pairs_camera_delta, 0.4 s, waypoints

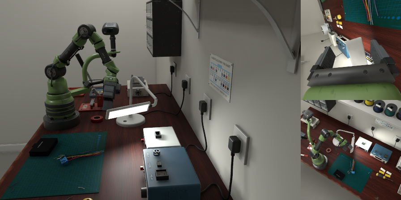R -178 8 1100, -2 81 -59, -17 58 80, 94. Camera 543, -2 -95 -32

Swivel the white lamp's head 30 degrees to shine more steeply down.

position x=+32 y=+26 z=+7 rotation rx=-7.0 ry=-7.7 rz=-3.3
